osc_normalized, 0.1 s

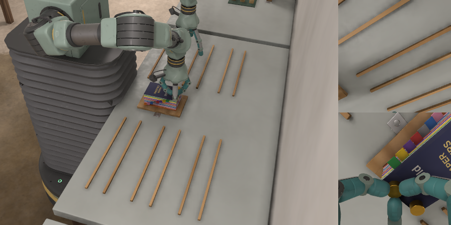R 432 -64 71, 0 0 -100, -27 96 0, 14, tips 0 -15 132, 13 7 132, -13 8 132. L 403 208 120, 0 0 -100, 0 100 0, 142, tips 0 83 146, 71 -41 147, -71 -41 147. Base. Camera 690 -1065 968, -19 70 -69, 96 29 2

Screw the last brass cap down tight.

[0.000, 0.000, 0.000, 0.000, 0.000, 0.000, 1.00, 0.000, 0.000, 0.000, 0.000, 0.000, 0.000, 0.000, 0.000, 0.000, 0.000, 0.000, 0.000, 0.000, 0.000, 0.000, -1.00, 0.000, 0.000, 0.000, 0.000, 0.000, 0.000, 0.000, 0.000, 0.000, 0.000, 0.000, 0.000]
